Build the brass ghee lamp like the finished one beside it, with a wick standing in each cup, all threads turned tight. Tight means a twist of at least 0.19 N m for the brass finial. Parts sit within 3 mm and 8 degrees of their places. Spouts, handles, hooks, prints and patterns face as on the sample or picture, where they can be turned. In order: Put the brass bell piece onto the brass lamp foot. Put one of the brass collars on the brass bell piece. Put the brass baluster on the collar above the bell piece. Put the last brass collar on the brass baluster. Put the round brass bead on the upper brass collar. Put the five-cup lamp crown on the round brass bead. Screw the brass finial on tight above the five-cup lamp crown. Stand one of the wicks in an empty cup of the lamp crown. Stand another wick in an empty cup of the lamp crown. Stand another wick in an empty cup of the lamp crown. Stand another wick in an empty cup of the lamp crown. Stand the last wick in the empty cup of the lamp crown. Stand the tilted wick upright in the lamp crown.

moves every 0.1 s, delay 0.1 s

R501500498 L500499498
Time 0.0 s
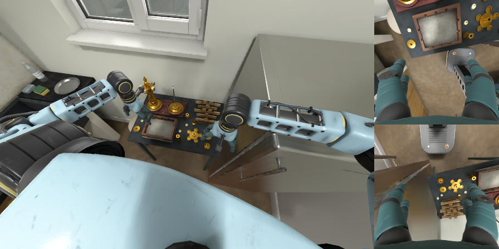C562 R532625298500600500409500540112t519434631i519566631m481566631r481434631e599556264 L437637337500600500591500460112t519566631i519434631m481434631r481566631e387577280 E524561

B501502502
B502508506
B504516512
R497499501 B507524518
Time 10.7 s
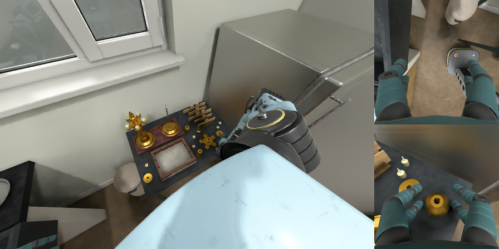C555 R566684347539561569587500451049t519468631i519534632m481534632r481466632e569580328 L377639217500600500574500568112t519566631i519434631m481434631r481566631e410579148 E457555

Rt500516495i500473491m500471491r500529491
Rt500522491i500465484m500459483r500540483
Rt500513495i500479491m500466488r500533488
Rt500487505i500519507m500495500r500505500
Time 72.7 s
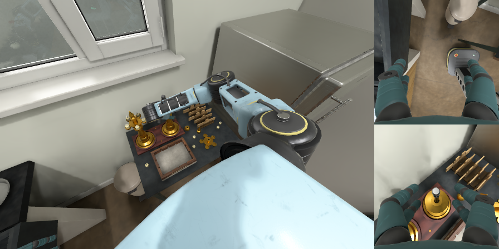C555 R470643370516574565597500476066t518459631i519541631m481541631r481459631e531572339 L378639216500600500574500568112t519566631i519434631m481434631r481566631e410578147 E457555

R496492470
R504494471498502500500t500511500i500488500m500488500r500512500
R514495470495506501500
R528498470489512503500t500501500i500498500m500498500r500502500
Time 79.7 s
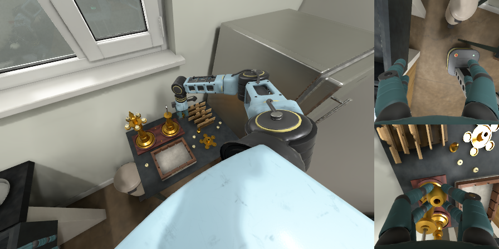C555 R490646371500600501532500405013t520487630i519516630m481517630r481485630e555569338 L377639216500600500574500568112t519566631i519434631m481434631r481566631e410578147 E457555

R472439499499516500500
R471444498499514501500
R470452498500513501500e474487507
R472466498500510500500
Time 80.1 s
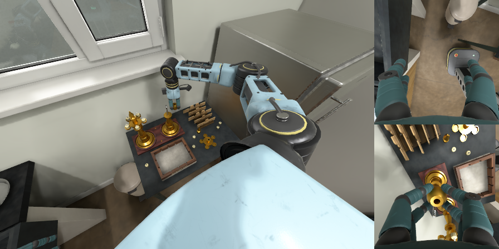C555 R480625371500600500513500401013t520487630i519516630m481517630r481485630e550564340 L378639216500600500574500568112t519566631i519434631m481434631r481566631e410578147 E457555

R474481498500507500500
R481494499500505500500
R488502499
R495504499
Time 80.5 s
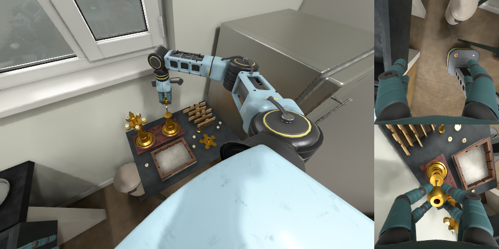C555 R471617371500600500502500400013t520487630i519516630m481517630r481485630e542562341 L378639216500600500574500568112t519566631i519434631m481434631r481566631e410578147 E457555

hold
hold
hold
R502502500
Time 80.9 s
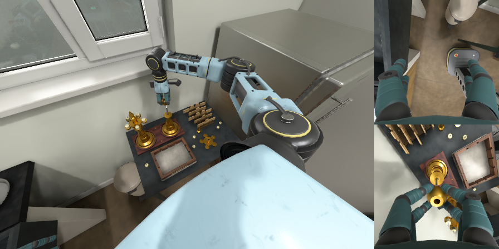C555 R469618370500600500501500400013t520487630i519516630m481517630r481485630e541562341 L378639216500600500574500568112t519566631i519434631m481434631r481566631e410578147 E457555

R503506501
R504509501
R503510500
R502514500
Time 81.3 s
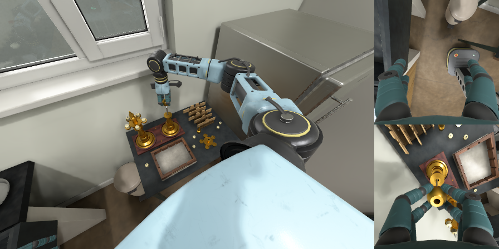C555 R470621371500600500501500400013t520487630i519516630m481517630r481485630e541563341 L378639216500600500574500568112t519566631i519434631m481434631r481566631e410578147 E457555

R501519499
R501529500500500500500
R501535500
R501535500
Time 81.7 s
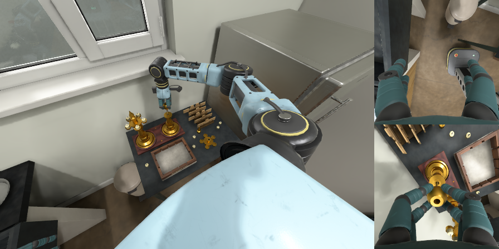C555 R470629371500600500502500400013t520487630i519516630m481517630r481485630e541565341 L378639216500600500574500568112t519566631i519434631m481434631r481566631e410578147 E457555

R501530500t499511495i500482492m500481492r500518492
R501521499t500504499i500494498m500493498r500506498
R501514499t500499500i500501500m500501500r500499500
Rt500497500i500503500m500503500r500497500
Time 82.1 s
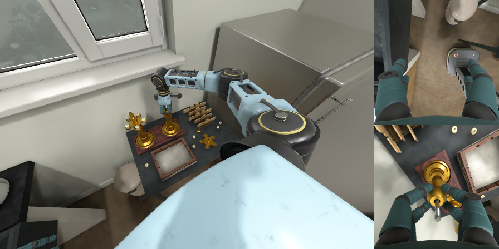C555 R470639371500600500502500400015t520486630i519517631m481518631r481484631e539570340 L378639216500600500574500568112t519566631i519434631m481434631r481566631e410578147 E457555

Rt499495500i500504500m500504500r500495500
Rt499486501i500512500m500512500r500487500
Rt499484501i500514500m500513500r500486500
Rt499490501i500508500m500508500r500492500
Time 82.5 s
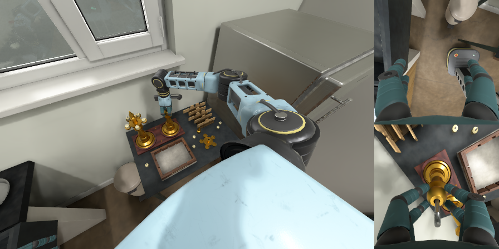C555 R470640371500600500501500400032t519476631i519525631m481526631r481476631e538570340 L378639216500600500574500568112t519566631i519434631m481434631r481566631e410578147 E457555

Rt499498500i500502500m500501500
Rr500501500
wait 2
R502494500
R502487500
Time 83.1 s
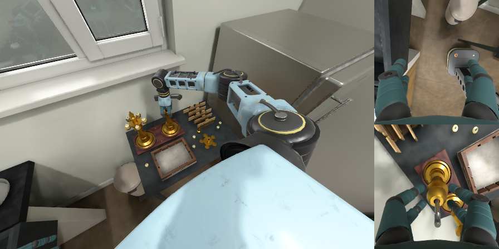C555 R470640371500600500501500400042t518471631i519529631m481529631r481471631e538570339 L378639216500600500574500568112t519566631i519434631m481434631r481566631e410578147 E457555

R501476500
R500468499
R500463499499500500500e502483504
R502462499m500499500e502484504
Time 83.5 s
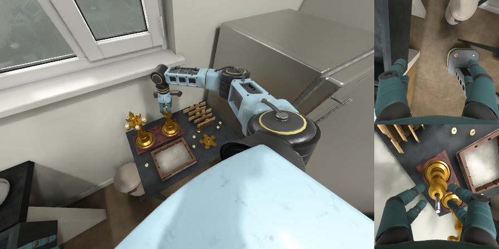C555 R470633371500600500501500400042t518471631i519529631m481529631r481471631e540568340 L378639216500600500574500568112t519566631i519434631m481434631r481566631e410578147 E457555

R505468498t500506499i500491498m500491498r500509498
R511475495t500503500i500497500m500497500r500503500
R525486490t500508499i500488498m500488498r500512498
R539496485t500499501i500501501m500502501r500498501
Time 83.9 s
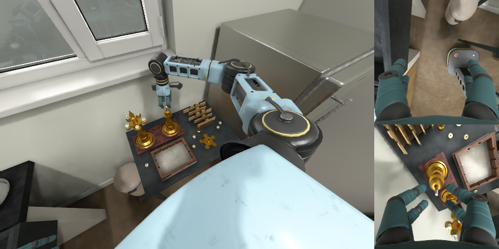C555 R471622371500600500501500400034t518475631i519525630m481525630r481476630e542563341 L378639216500600500574500568112t519566631i519434631m481434631r481566631e410578147 E457555

R550511480i500503501 L502499499
R555524478m500505501
R556535478
R554541479
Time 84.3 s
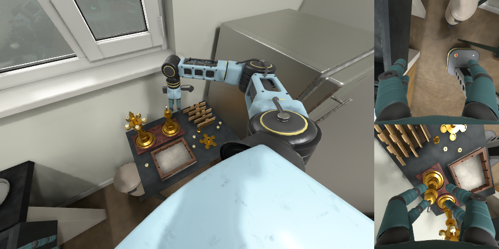C555 R486624364499600500501500400035t518474631i519525631m481525631r481475631e558562339 L378638216500600500574500568112t519566631i519434631m481434631r481566631e410578147 E457555

R551545479
R549547480
R547548480
R546550481
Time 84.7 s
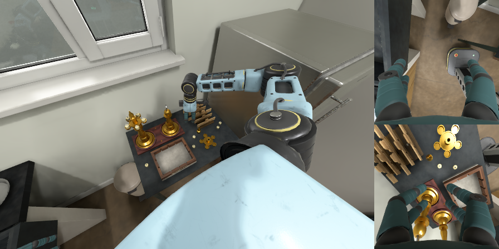C555 R504639357500600500501500400036t518474631i519526631m481526631r481474631e573561332 L377638217500600500574500568112t519566631i519434631m481434631r481566631e410578147 E457555

R545551482
R543551483
R539547485
R533542487
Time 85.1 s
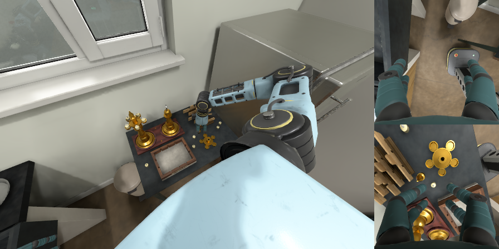C555 R520658351500600499501499400036t518474631i519526631m481526631r481474631e579560328 L377638217500600500574500568112t519566631i519434631m481434631r481566631e410578147 E457555

R524531490
R516520492
R508510495
hold
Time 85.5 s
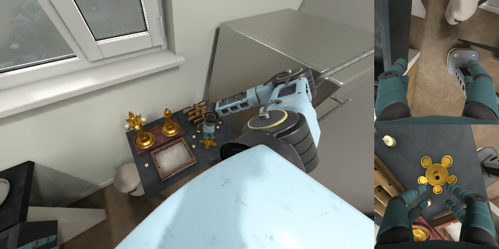C555 R529670348500600499501499400036t518474631i519526631m481526631r481474631e580562327 L377638217500600500574500568112t519566631i519434631m481434631r481566631e410578147 E457555

hold
hold
R501503500
R500507500501500500500
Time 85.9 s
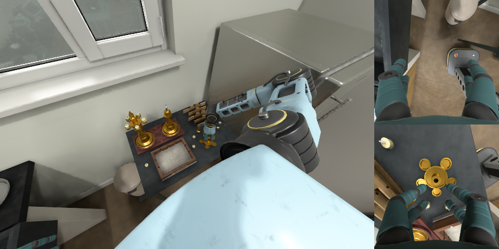C555 R530671347500600499501499400036t518474631i519526631m481526631r481474631e580562327 L377638217500600500574500568112t519566631i519434631m481434631r481566631e410578147 E457555

R500515500
R500521500
R500524500
R500522500e488512505
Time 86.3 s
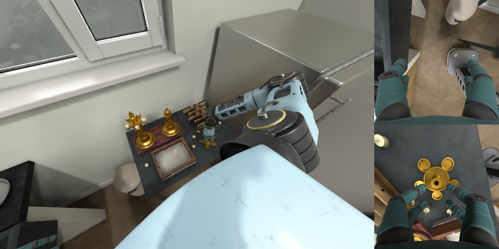C555 R530676347500600500501500400036t518474631i519526631m481526631r481474631e579565328 L377638217500600500574500568112t519566631i519434631m481434631r481566631e410578147 E457555

R501517499
R500511499t500507500i500494500m500494500r500506500
R501506499t500512500i500488500m500488500r500512500
R500503499t500507500i500493500m500494500r500506500
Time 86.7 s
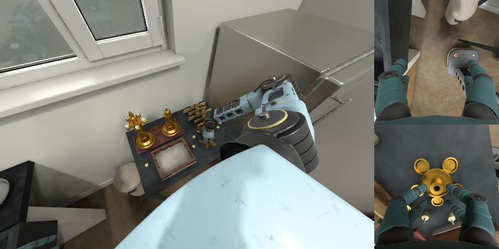C555 R530683347500600500501500400034t518475632i519525631m481525631r481475631e575569329 L377638217500600500574500568112t519566631i519434631m481434631r481566631e410578147 E457555

Rt500510497i500486496m500486496r500514496
Rt500520490i500470485m500472485r500528485
Rt500528484i500459473m500462474r500538474
Rt500525486i500461475m500473481r500526482
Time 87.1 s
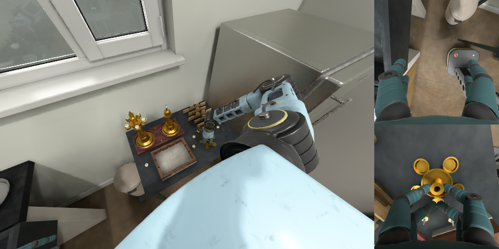C555 R530684347500600500501500400019t518484630i519519631m481505626r481494626e575569329 L377638217500600500574500568112t519566631i519434631m481434631r481566631e410578147 E457555

Rt500525487i500460475m500476484r500524484
Ri500461477r500523485
Ri500461476
hold
Rt501524488i500462477m500477485
R501498500
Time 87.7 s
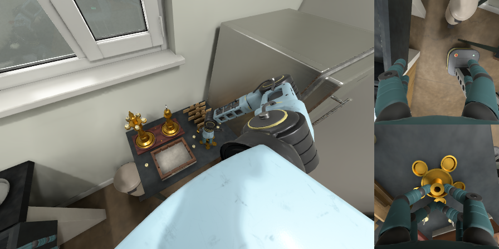C555 R530684347500600500501500400018t518484630i519518631m481505626r481495626e575569329 L377638217500600500574500568112t519566631i519434631m481434631r481566631e410578147 E457555

R501494500
R500489500t500523489i500462478r500522486
R499483500i500463478m500478486
R497477500
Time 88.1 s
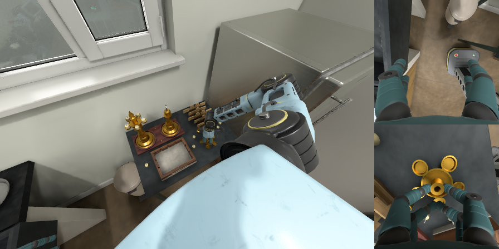C555 R530682347500600500501500400018t519484630i519518631m481505626r481495626e575568329 L377638216500600500574500568112t519566631i519434631m481434631r481566631e410578147 E457555

R493469501500501500500
R488461503500502500500
R482452506500504499500t500522490i500464479m500479487r500521487
R477445509500505499500
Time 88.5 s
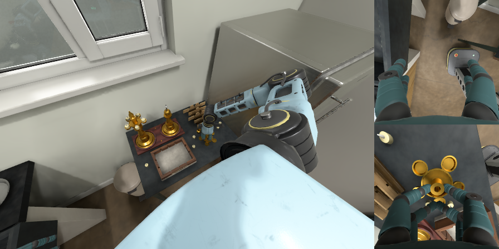C555 R527670348500600500500500400018t518484630i519518631m481505626r481495626e578564328 L377638216500600500574500568112t519566631i519434631m481434631r481566631e410578147 E457555

R472441511500507500500
R469439511500507500500i500464480m500480487
R467439512500508500500
R465440513500509500500t500521490i500465480r500520488
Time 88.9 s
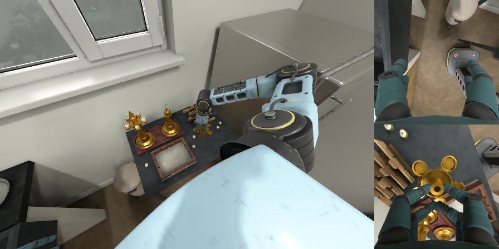C555 R517650352500600501492501400018t518484630i519518631m481505627r481495626e580559328 L377638216500600500574500568112t519566631i519434631m481434631r481566631e410578147 E457555

R463443514499510500500
R460445515499510500500
R457447517500509500500
R454450517500509500500e461502520
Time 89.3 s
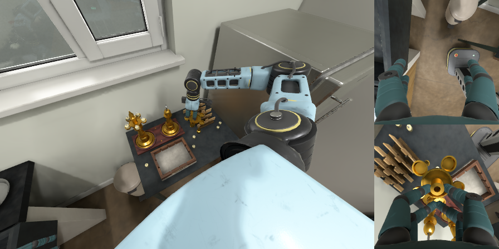C555 R505632357500600500481500402018t518484630i519518631m481505627r481495627e575559331 L377638217500600500574500568112t519566631i519434631m481434631r481566631e410578147 E457555

R450455518500510500500
R447462519500510500500t500521491m500481488r500519488
R444473520501509500500
R443484521501508500500
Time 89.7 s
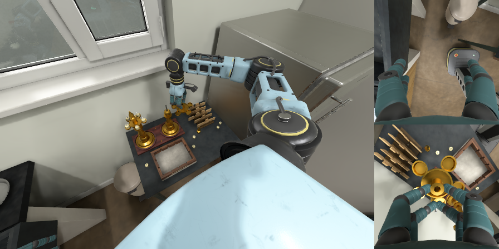C555 R486615365500600499468499405018t518484630i519518631m481505627r481495627e560560338 L378638216500600500574500568112t519566631i519434631m481434631r481566631e410578147 E457555

R449496518501507500500
R459506514501505500500
R473510509t501521491i500466482r500519489
R484510506m500482489
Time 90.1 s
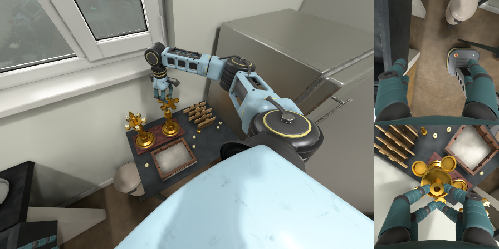C555 R469614371501600499461500408018t518484630i519518631m481505627r481495627e541562341 L378639216500600500574500568112t519566631i519434631m481434631r481566631e411578147 E457555

R493506503r500518489
Rt500520491i500467482
hold
hold
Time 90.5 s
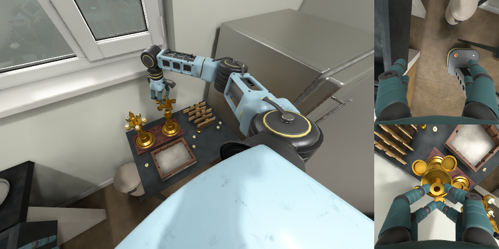C555 R465617372501600500461500408018t519484630i519518631m481505627r481495627e535563341 L378639216500600500574500568112t519566631i519434631m481434631r481566631e410578147 E457555

hold
R502500499500502500500
R502501500500504500500t500520492m500483490r500517490
R502503500500507500500
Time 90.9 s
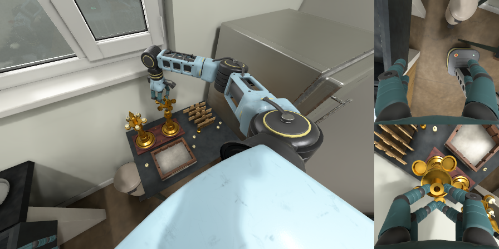C555 R465617373501600500460500409018t518484630i519518631m481505627r481495627e535563341 L378639216500600500574500568112t519566631i519434631m481434631r481566631e410578147 E457555

R501504500500507500500
R501505500500506500500i500468483
R501507500500504500500
R502511499t500519492i500470484m500485491r500516491
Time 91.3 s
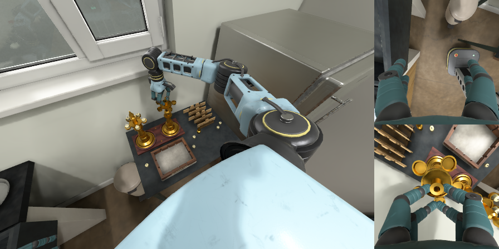C555 R465619373500600500453500412018t518483631i519518631m481505627r481495627e535564341 L378639216500600500574500568112t519566631i519434631m481434631r481566631e410578147 E457555

R502515499t500518492r500515491
R501519499r500515492
R501523499t500514495i500477490m500489494r500511494
R501520499t500505498i500492497m500496498r500504498
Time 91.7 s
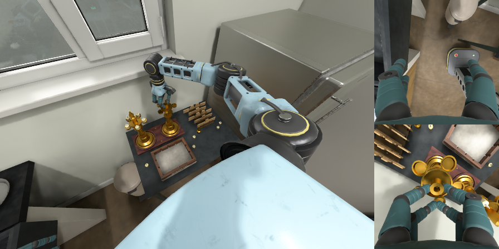C555 R465624373500600500451500413018t518483631i519518631m481505627r481494627e535566340 L378639216500600500574500568112t519566631i519434631m481434631r481566631e410578147 E457555

R501514499t500499500i500501500m500501500r500499500
R501506499t500497500i500503500m500503500r500497500
Rt500495500i500504500m500505500r500495500
Rt500488500i500511500m500516503r500484503
